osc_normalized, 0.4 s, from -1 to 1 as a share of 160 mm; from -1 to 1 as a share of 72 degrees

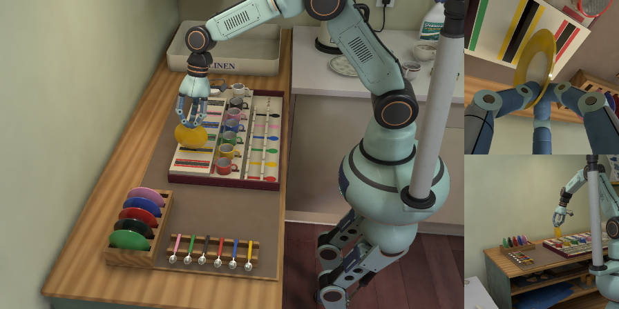R 568 57 172, 12 29 -95, 0 96 29, 1, tips 0 -10 147, 6 5 146, -7 5 145. Base. Camera 315 1126 940, 9 -77 -63, -99 -12 0

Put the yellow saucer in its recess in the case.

[-0.028, -0.072, -0.033, 0.003, -0.002, 0.003, 1.00, 0.000, 0.006, -0.003, 0.006, -0.002, 0.005, -0.007, 0.004, 0.006, 0.000, 0.000, 0.000]
